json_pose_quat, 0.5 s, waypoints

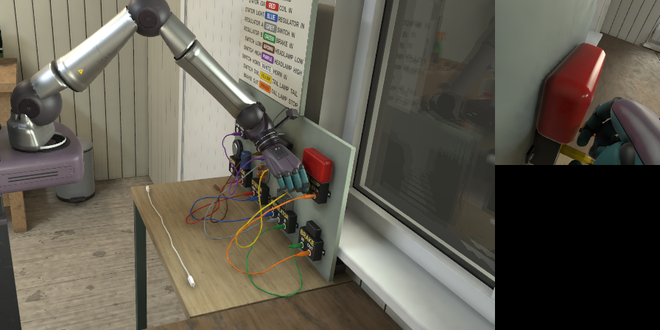R 621 -352 208, 35 -18 -92, -11 -98 15, 8, tips 17 31 106, 18 64 108, 6 44 73, -10 40 65, -21 38 58. Base. Camera -85 -1220 742, 49 78 -39, 86 -50 7
{"arm": {"position": [0.621, -0.352, 0.208], "rotation": [0.083, 0.979, -0.041, 0.182], "gripper": 0.008, "thumb": [0.017, 0.031, 0.106], "index": [0.018, 0.064, 0.108], "middle": [0.006, 0.044, 0.073], "ring": [-0.010, 0.040, 0.065], "little": [-0.021, 0.038, 0.058]}, "base": [0.000, 0.000, 0.000]}

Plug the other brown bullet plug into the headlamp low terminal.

{"arm": {"position": [0.571, -0.319, 0.225], "rotation": [0.076, 0.979, -0.020, 0.186], "gripper": 0.021, "thumb": [0.016, 0.022, 0.106], "index": [0.017, 0.072, 0.108], "middle": [0.006, 0.044, 0.074], "ring": [-0.010, 0.040, 0.066], "little": [-0.021, 0.039, 0.060]}}
